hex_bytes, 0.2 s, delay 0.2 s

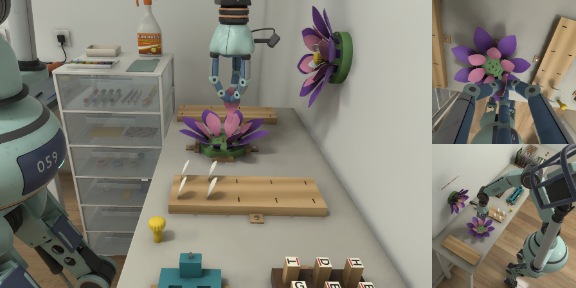R 39 215 680, 1 100 -1, -30 -1 -95, 1, tips 0 -10 146, 7 4 147, -6 4 146. Base. Camera 365, 1 44 90, 100 -3 0

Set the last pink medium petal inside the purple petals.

7D67F693C7EE80084CFFF800800800800800800800800800800800800
